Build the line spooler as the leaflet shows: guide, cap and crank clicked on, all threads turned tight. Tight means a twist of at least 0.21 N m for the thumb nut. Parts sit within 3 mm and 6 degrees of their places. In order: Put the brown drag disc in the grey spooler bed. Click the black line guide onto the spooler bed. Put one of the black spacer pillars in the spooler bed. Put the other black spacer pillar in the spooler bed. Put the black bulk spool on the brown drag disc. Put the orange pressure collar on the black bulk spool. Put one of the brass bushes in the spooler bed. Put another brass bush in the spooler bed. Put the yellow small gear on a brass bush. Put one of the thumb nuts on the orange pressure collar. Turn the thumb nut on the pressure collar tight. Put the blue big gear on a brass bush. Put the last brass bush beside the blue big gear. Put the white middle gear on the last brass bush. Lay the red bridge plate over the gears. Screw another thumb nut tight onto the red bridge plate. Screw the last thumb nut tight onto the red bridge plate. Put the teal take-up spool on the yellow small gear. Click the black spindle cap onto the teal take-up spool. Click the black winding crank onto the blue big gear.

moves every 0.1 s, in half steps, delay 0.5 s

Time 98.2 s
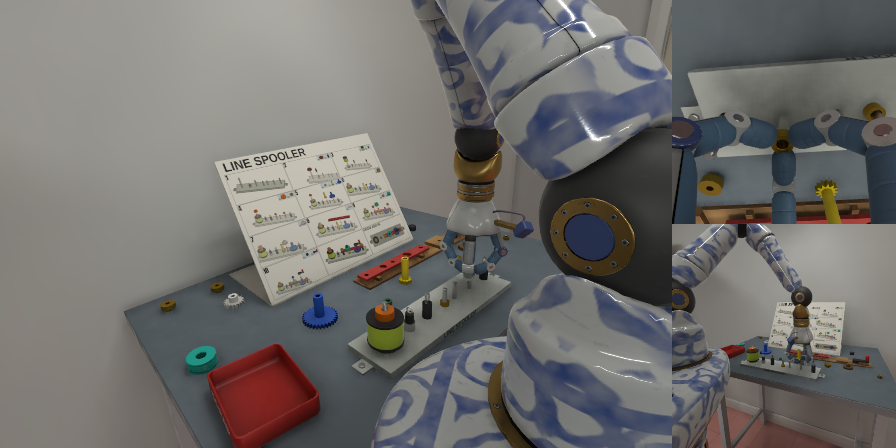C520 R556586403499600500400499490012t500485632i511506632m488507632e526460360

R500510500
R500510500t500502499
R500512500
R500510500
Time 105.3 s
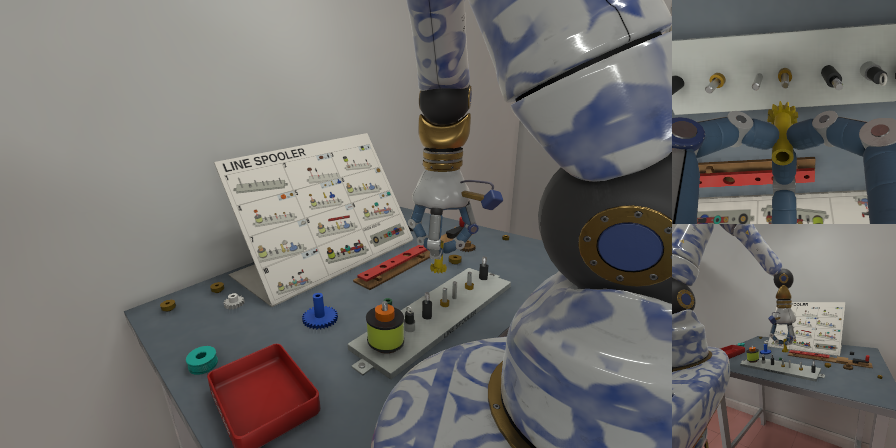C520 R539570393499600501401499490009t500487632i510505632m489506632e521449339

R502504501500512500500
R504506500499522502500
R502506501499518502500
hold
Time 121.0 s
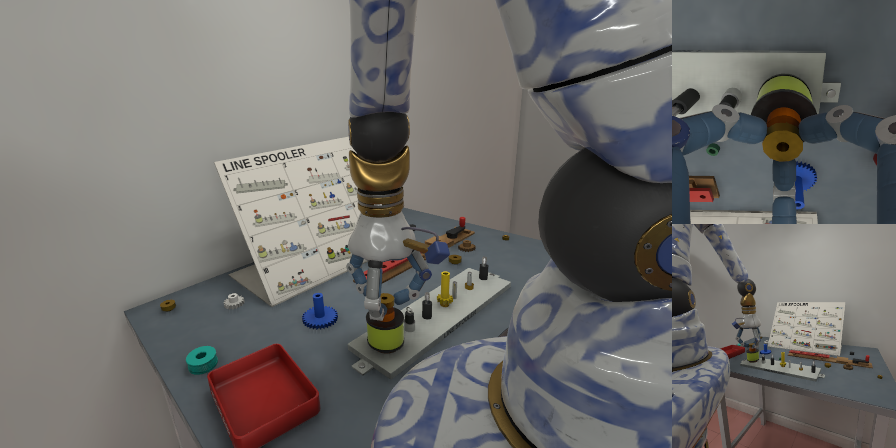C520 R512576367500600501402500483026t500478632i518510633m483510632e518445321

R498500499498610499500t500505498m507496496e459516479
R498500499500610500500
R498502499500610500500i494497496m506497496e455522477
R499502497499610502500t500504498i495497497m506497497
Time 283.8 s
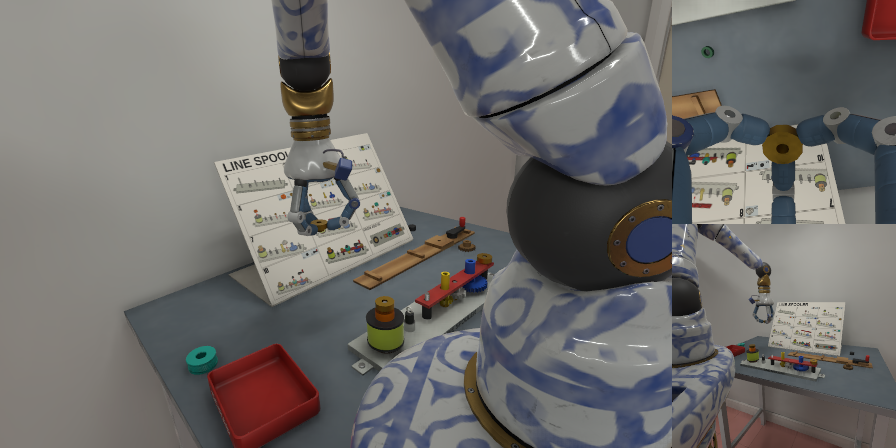C520 R492554391499600500400499498023t500480632i516510632m483509632e500451322

R575568489501482498500
R551586495501482498500
R529582498499488497500
R513562498501492498500m507498497
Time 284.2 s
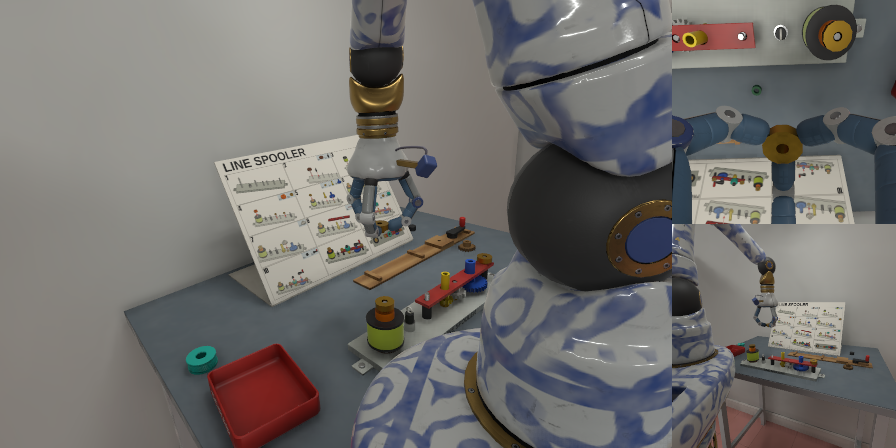C520 R516555386499600500401499484023t500480632i516509632m483509632e517443322

R505534498
hold
hold
hold
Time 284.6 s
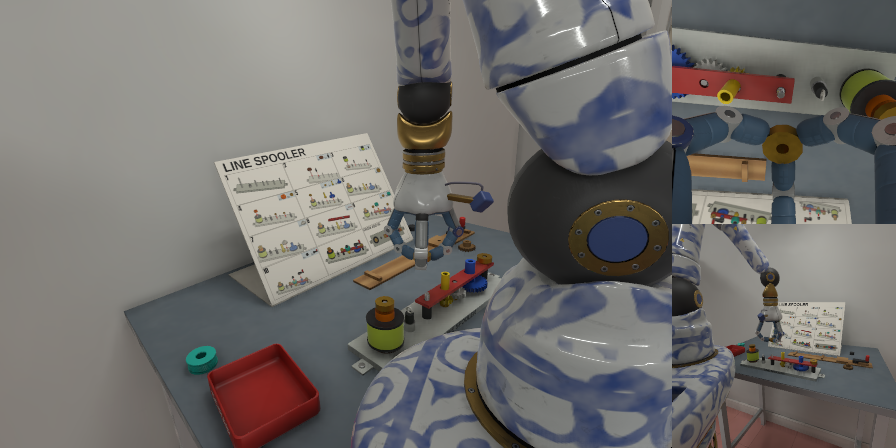C520 R530570383499600500404499471023t500480632i516509632m483509632e518444331

R499500502
R500504500
R501510498
R501512498
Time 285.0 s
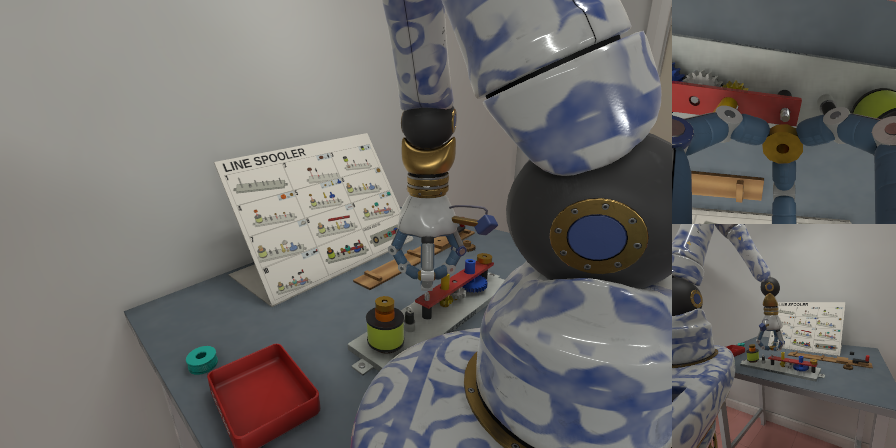C520 R531576383500600500405500469022t500480632i516509632m484510632e515447338

R499510497
R501510498
R501512498
R501510498
R500508500
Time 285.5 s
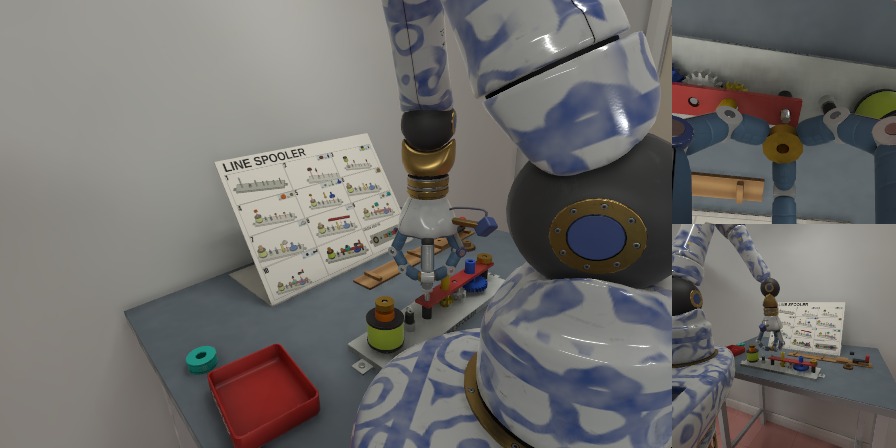C520 R531577383500600500405500469022t500480632i516509632m484510632e515448339

R498506499
R500504500
R500504500
R500504500
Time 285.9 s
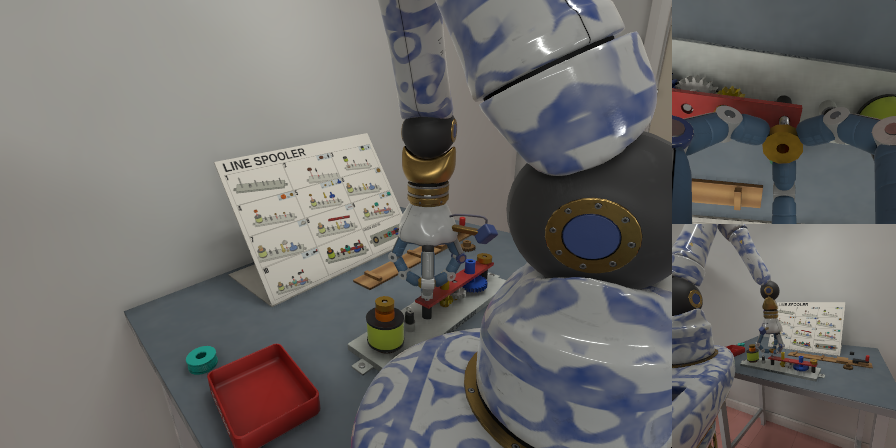C520 R531580383500600500405500469022t500480632i516509632m484510632e515449341

R500506500
R500506500
R500506500
R500504500
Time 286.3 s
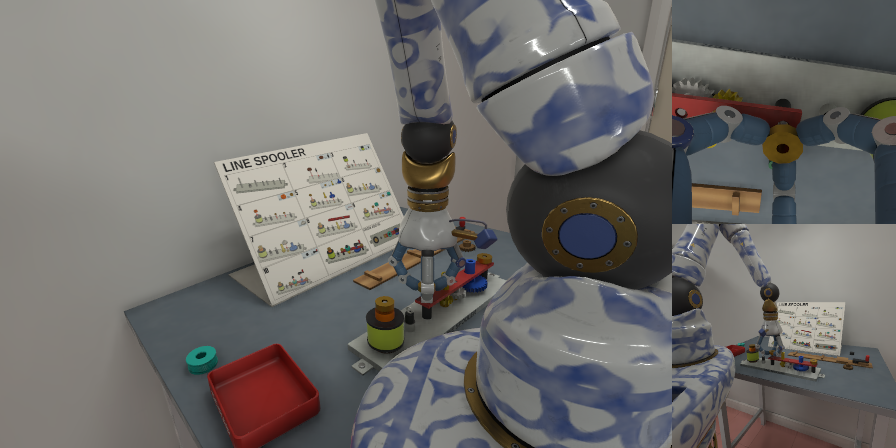C520 R531581382500600500405500469022t500480632i516509632m484510632e514449342

hold
hold
hold
R499500502500502500500m505497498
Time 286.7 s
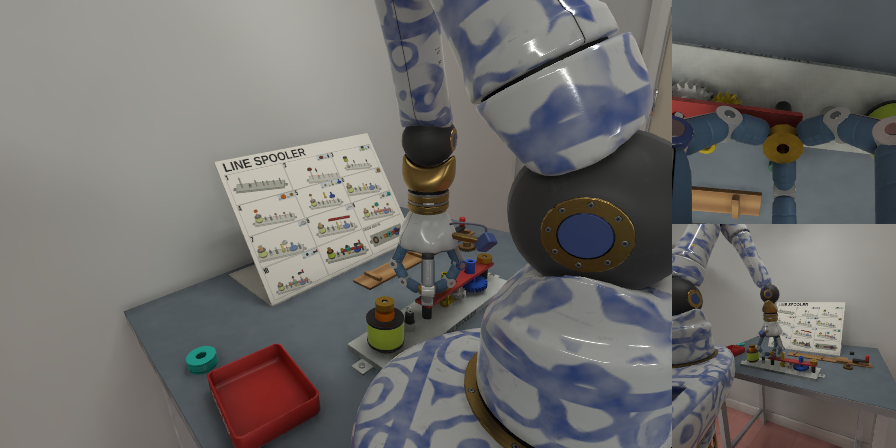C520 R531583382500600500405500469022t500480632i516509632m484510632e514450344

R498500503500510500500i494498497m504498498
R498500503498546499500e472512496
R499502502498588499500t500503498m503498498
R497502501500610500500
R497500501500614500500i494499497e453520494
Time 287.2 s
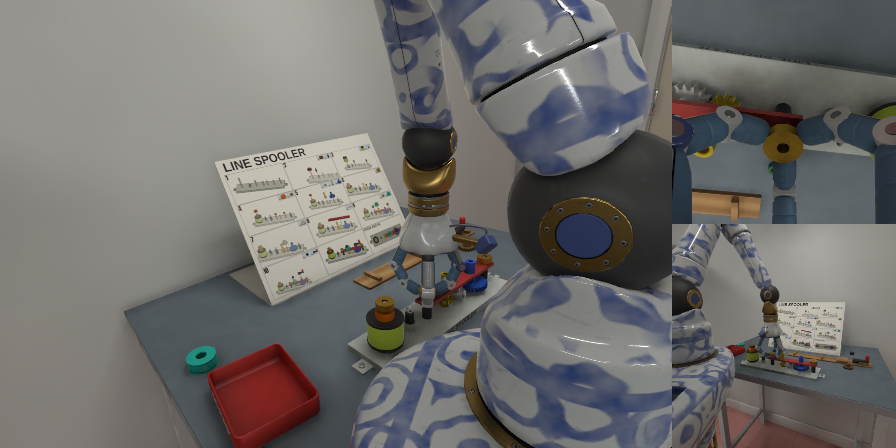C520 R531583382500600500405500469022t500480632i516509632m484510632e514450344

R497500501500616500500m504498498
R497502501500606500500i495499498m503498499
R500500500500570500500t500501499i499500499m502500499e470518497
R497500501500520500500t500499500i501500500m500501500
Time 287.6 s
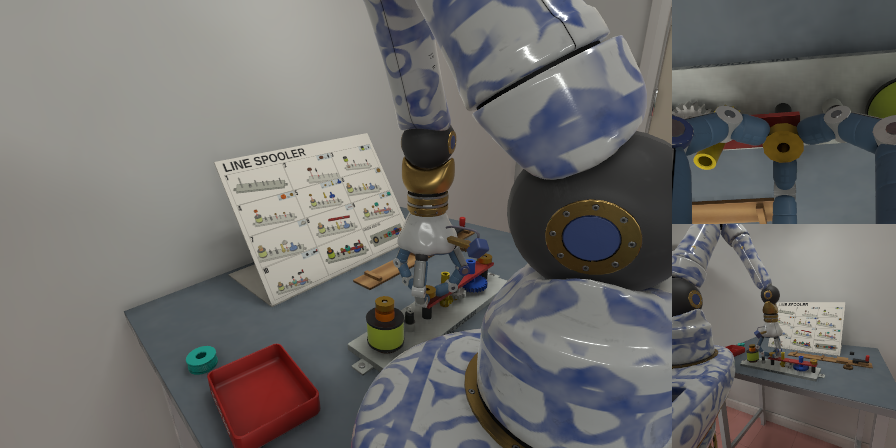C520 R531583383501600499400501501023t500480632i517509632m484510632e510452344

R497500501500460500500i502501500m499501500
R500500500500412500500t500499500i502501500
R502500501500388500500e543478506
R500500500500384500500
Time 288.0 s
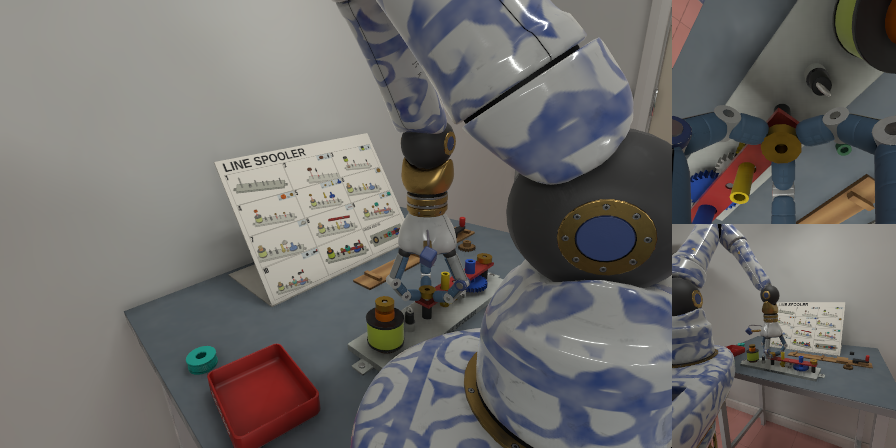C520 R531583383501600500432500573023t500479632i516509632m483509632e501456342

R500500500500386500500
R500498500500396500500t500501501i498499501m501499500
R499498502500434500500t500503499i497499499m503498498
R500500500501482498500t500506498i493496496m508496496e498500499
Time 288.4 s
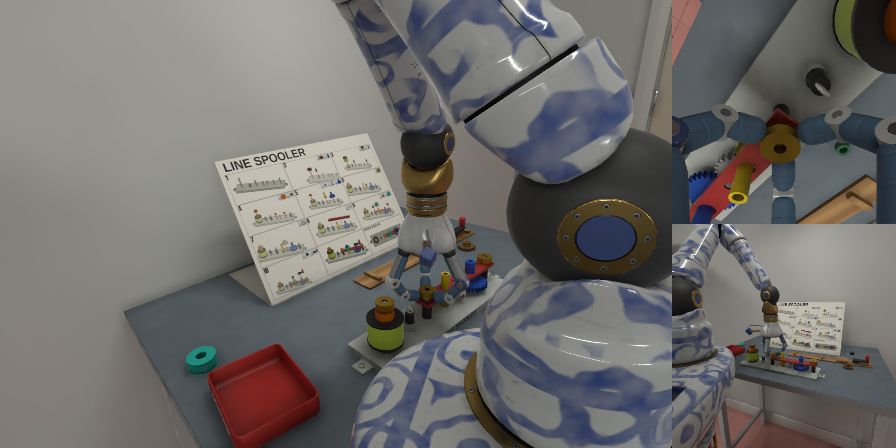C520 R531583383500600500419500559026t500477632i518510632m482510633e503455343

R500500500500542500500t500508496i491494494m510495494
R500500500500588500500t500506497i493495495m506497496
R500500500500610500500e456518493
R498500499500612500500i492496495m505496496
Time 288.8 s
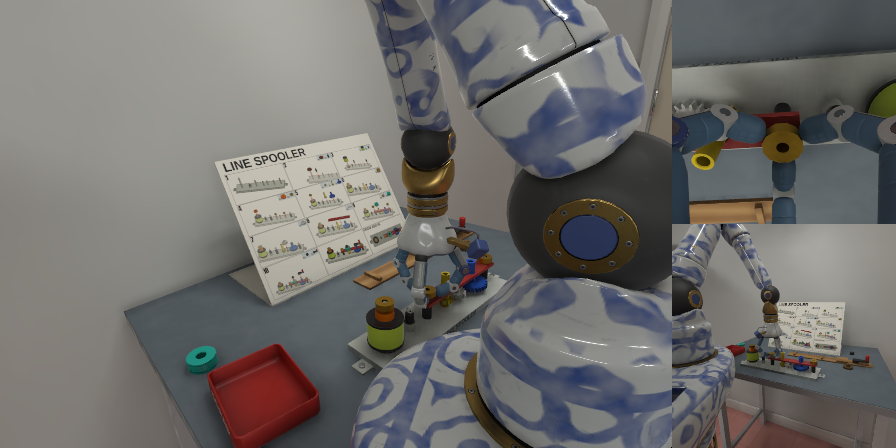C520 R531583383500600500402500481027t500477632i519510632m482510632e512451344

R498500499500614500500t500506497m506495496
R498500499500606500500t500505498i494497497m505497497e457524492
R498500499500568500500t500502499i498499499m502499499
R498498499500518500500t500499500i501500500m500501500
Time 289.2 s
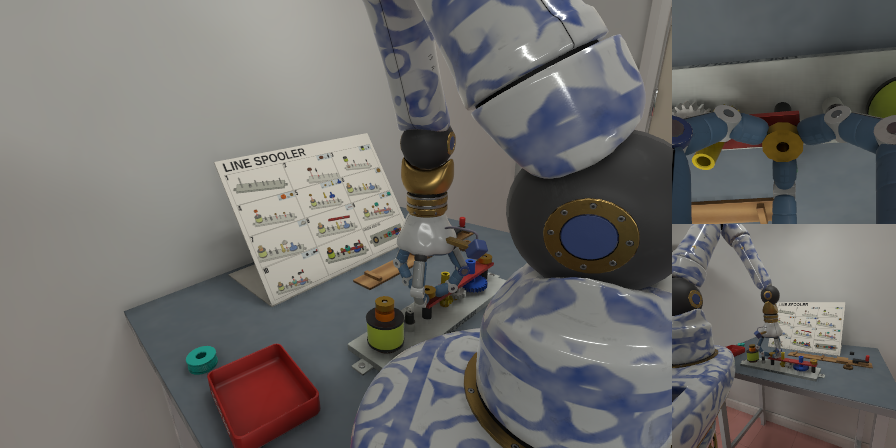C520 R531583383501600500400501502022t500479632i517509632m486509631e510452344

R498498499499458502500t500499500i502501500m500501500
R498500499499412502500t500499500m500501500e534480505
R500500500500390500500
R500500500501384498500
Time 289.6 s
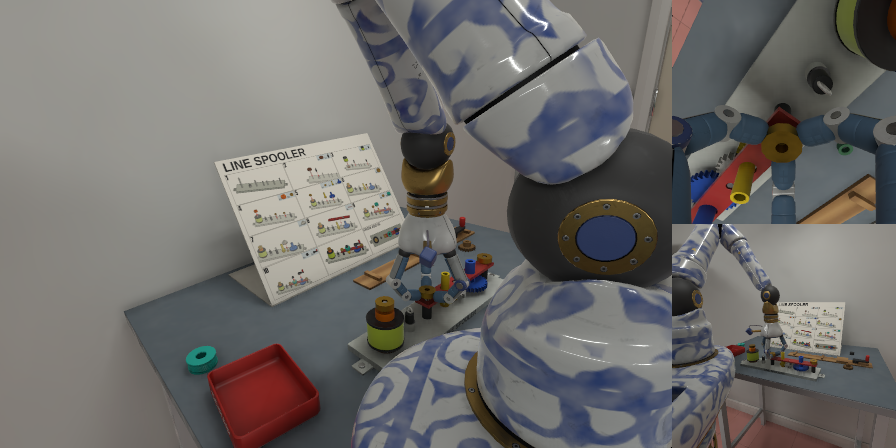C520 R531584383501600500432501574022t500479632i516509631m485508631e501457342

R500498500500384500500t500500499e543480506
R500498500500394500500t500501500i499499501m500500501
R500500500500434500500t500503499i498499499m502499499
R500500500500484500500t500507498i494496497m506496497
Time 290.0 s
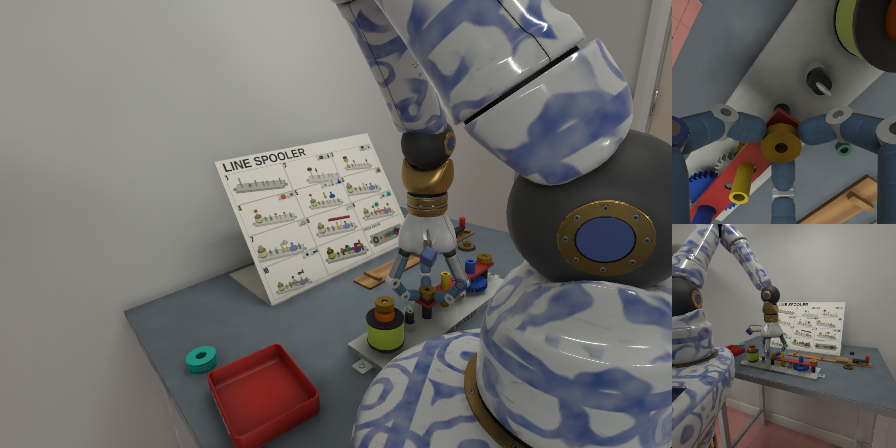C520 R531583383500600500419501559026t500477632i518510631m483510632e503455343

R500500500500542500500t500508496i491494494m509494494
R500500500500588500500t500506497i493495496m506496496e464514495
R498500499500608500500t500506497i492496495m506496496
R498500499500614500500t500507497i492496495m507495496
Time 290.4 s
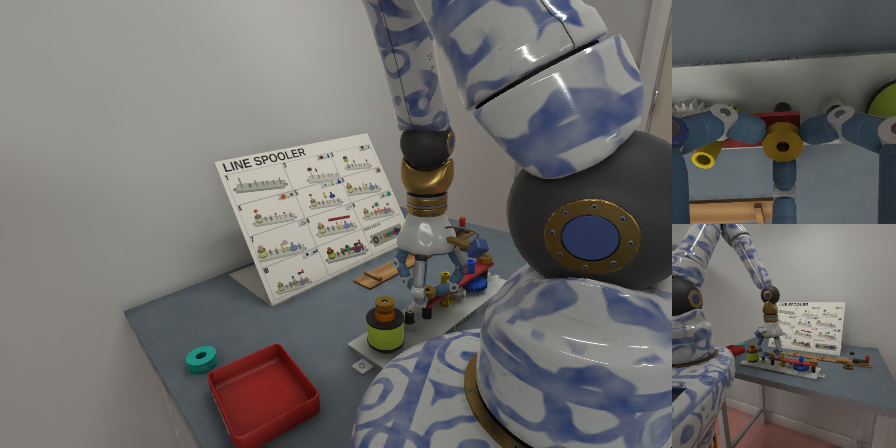C520 R531583383501600500402500481026t500477632i518511632m483510632e512451344

R498500499500614500500i491496495e454524492
R498500499500606500500t500506497i494497496m506496496
R498500499500568500500t500502499i498499499m502499499
R498500499500520500500t500499500i501500500m500501500
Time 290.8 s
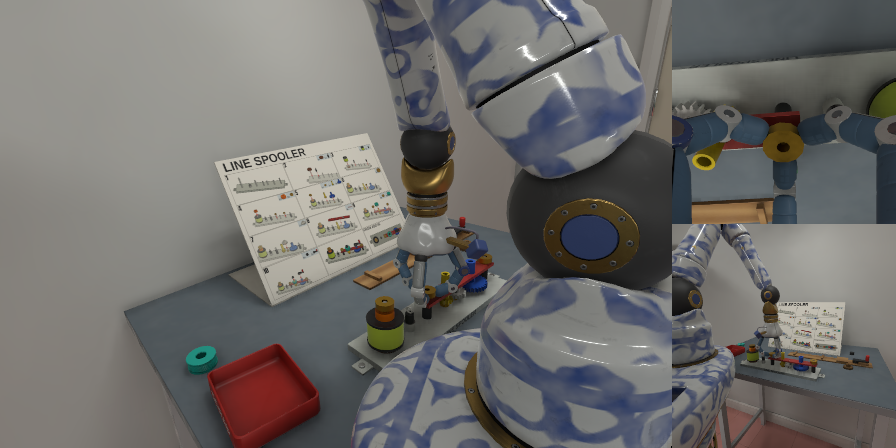C520 R531584383501600500400501502022t500479632i517510631m485509631e510452344

R497500498500460500500t500498500i502500500m500501500e513492501
R497500498500410500500m499500500
R500500500500388500500i501500500e542478507
R502498501500384500500m501500499
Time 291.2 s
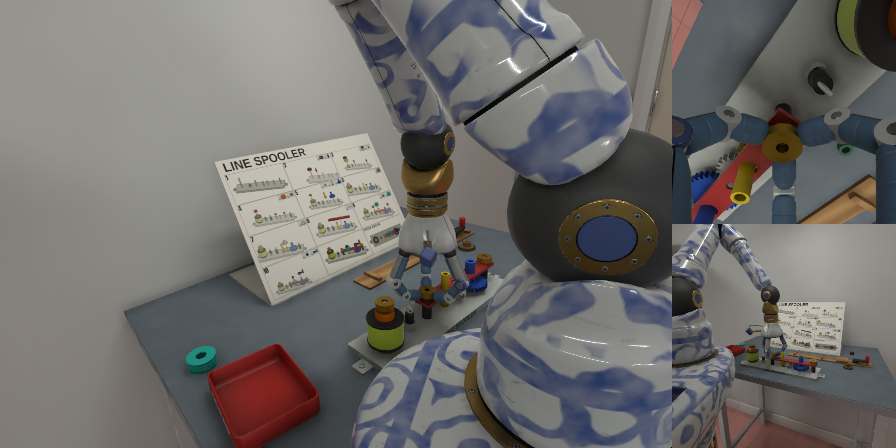C520 R531583383501600500432501573022t500479632i516509631m485509631e500457342

R500498500500386500500
R500498500500392500500e536486505
R500500500500432500500
R500500500500474500500
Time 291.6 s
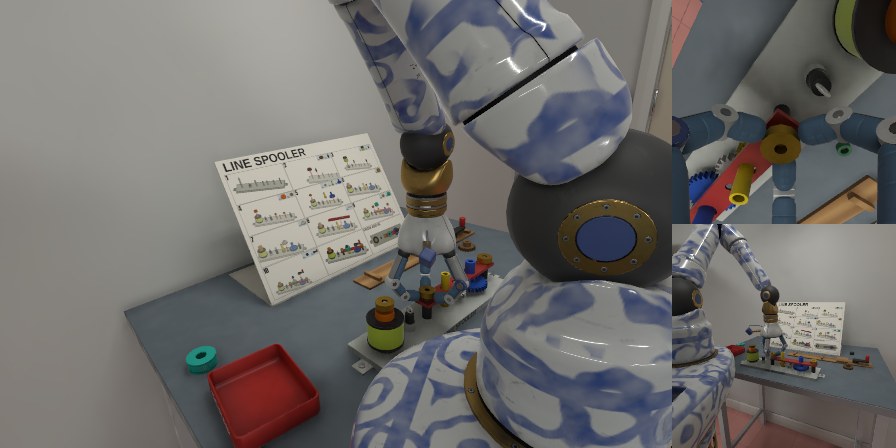C520 R531584383501600500419501559026t500477632i518510631m483510632e503455343

hold
hold
hold
hold
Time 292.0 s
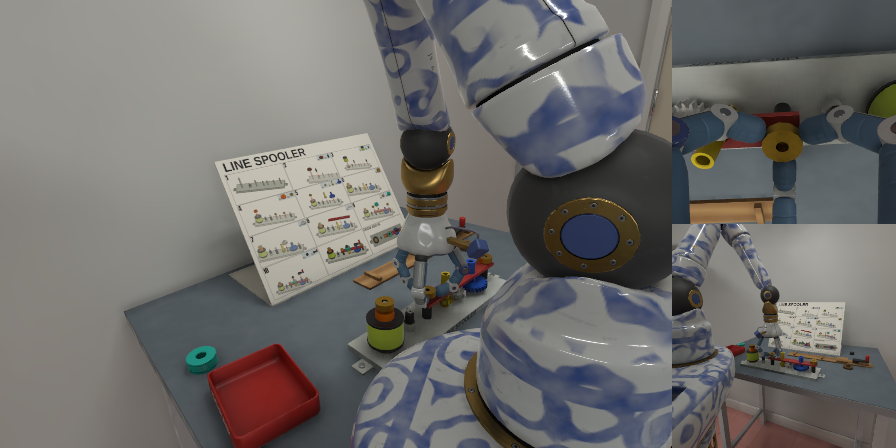C520 R531583383501600500402500480026t500477632i518510631m483510631e512451344

R500500500500502500500t500501500i500500501m499500501
R500500500500510500500t500504499i497498499m503498499
R500500500500546500500t500505498i495497498m504497498
R500500500500588500500
R500500500500610500500t500504498i495497497m504497497e457518494
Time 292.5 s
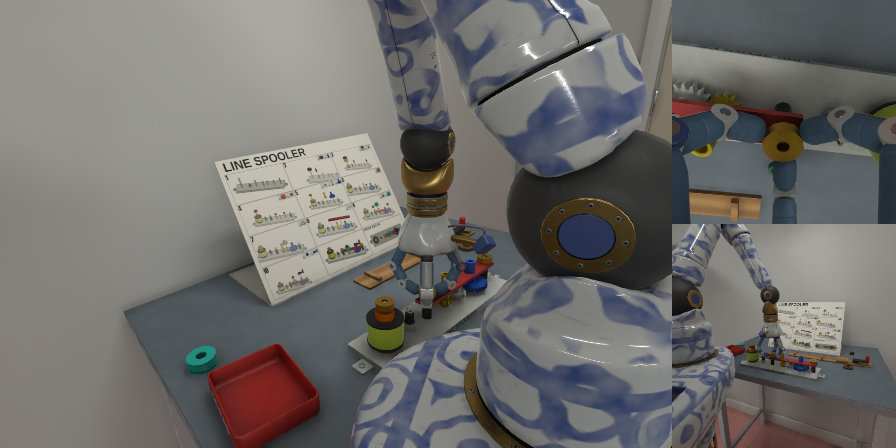C520 R531583383501600500405500469026t500477632i518511631m483510631e513451344

R499500497500612500500t500505498i494497497m505496497
R498500499500612500500t500506497i493497496m507495496e454524492
R498500499500604500500t500505498i495497497m506496497
R498500499500568500500t500501499i499499499m502499499
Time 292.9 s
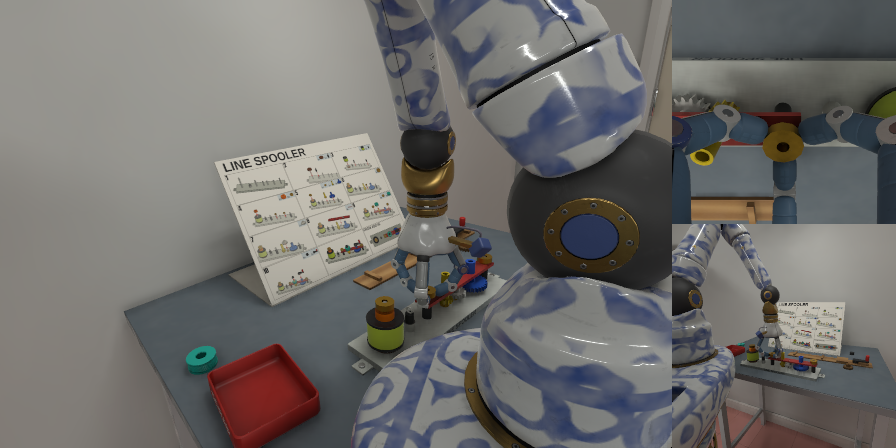C520 R531583383501600500400501492024t500479632i518510632m484510631e511451344

R499500497500520500500t500499500i501500500m500501500
R499500497499458502500t500499500i502501501m499501500e515492502
R498500499500410500500t500499500i501501500
R500500500500390500500
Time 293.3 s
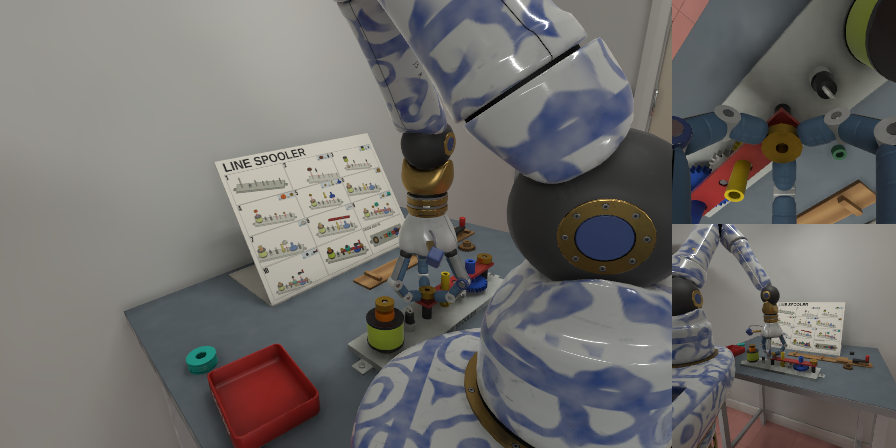C520 R531583383501600500426501567023t500479632i516510631m484509631e502455343

R500498500500386500500i501500500e542478507
R500498500500386500500
R500500500500392500500t500504500i499499501m501499500
R502500501500432500500t500503499i498499499m502498499
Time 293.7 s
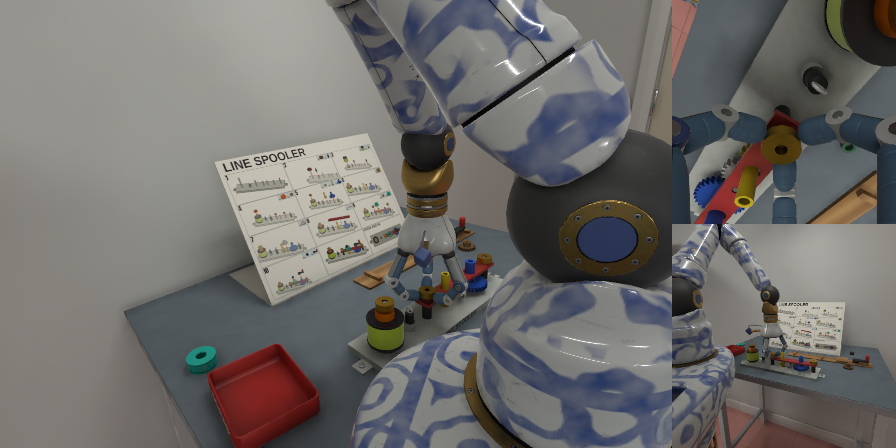C520 R531584382500600500425501566026t500477632i518510632m482511632e501457342

R501500503500484500500t500506497i494497496m506496496
R497500501500544500500t500508495i489494493m510494493e478508494
R500500500500588500500m510494494
R500498500500610500500t500508496i489494494
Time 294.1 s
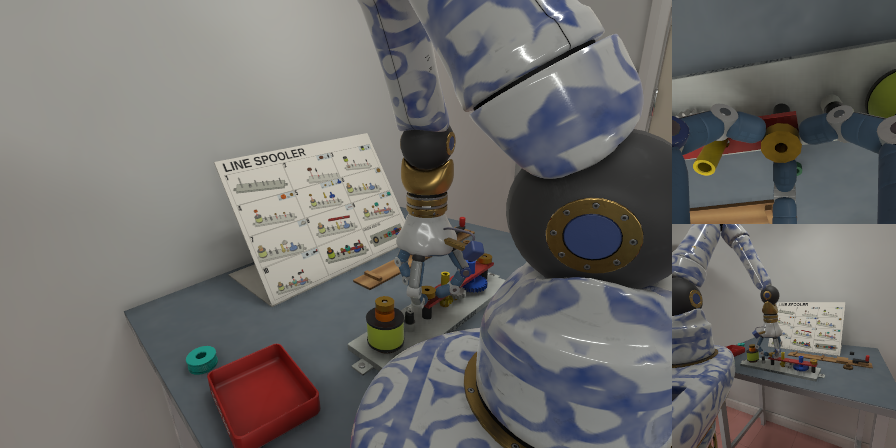C520 R531584382501600500401501490027t500477632i518510632m483511632e510452344

R498498499500614500500i490494494e454520492
R498500499500614500500i491494494m508495495
R498500499500606500500t500506497i494495496m506496496
R498498499500566500500t500502499i498499499m503499499e472516493
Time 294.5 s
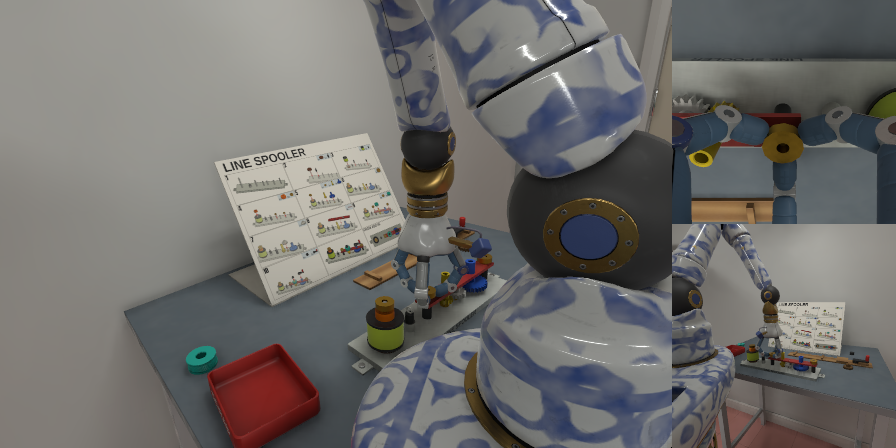C520 R531584383500600500400500491022t500479632i517510631m485509631e511452344

R498498499500520500500t500499500i501500500m500501500
R498500499500458500500t500499500i501501500m500501500
R499500497500412500500t500499499m500501499
R500500500500390500500e543478506
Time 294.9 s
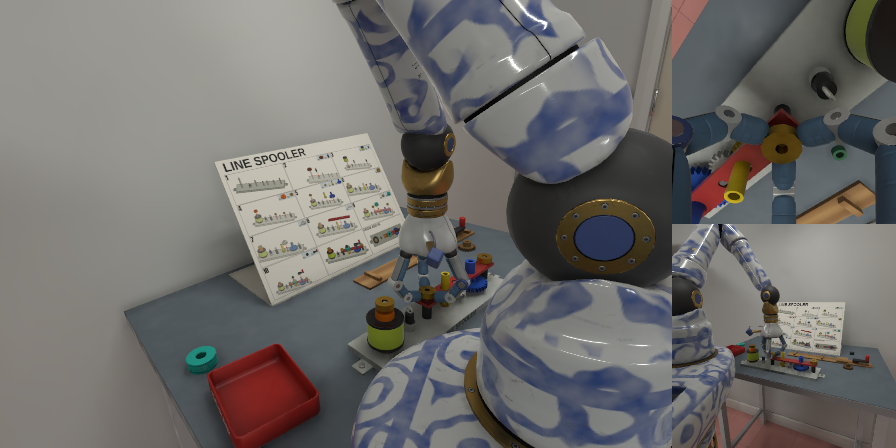C520 R531584383501600500426501567022t500479632i516510631m484509631e502456343

R500498500500386500500i501500500
R500498500500386500500i501500500
R500498500500392500500t500500501i499499501m501499501e536484505
R500500500500432500500t500503500i497498499m502498500
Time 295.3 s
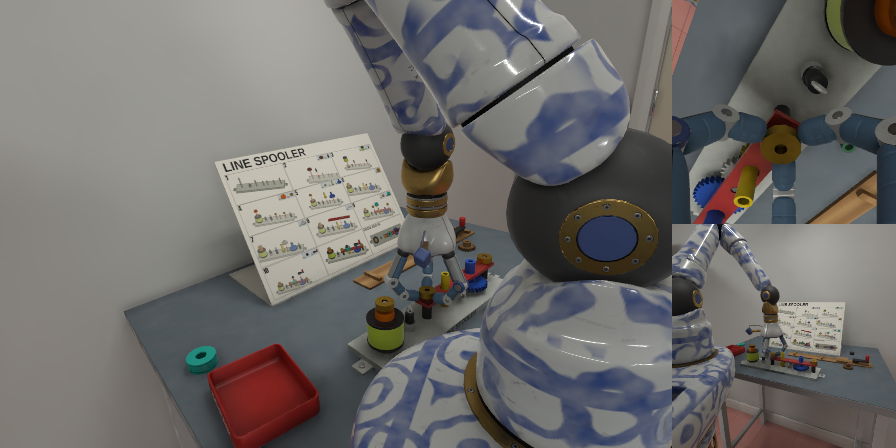C520 R531584383501600500425501566025t500478632i517510632m483510632e500457343

R500500500500484500500t500507498i492495496m506496497
R500500500500544500500t500508496i491494494m508495494
R500500500500588500500t500505497i494496496m506497496
R500500500500610500500i494496496e456518493
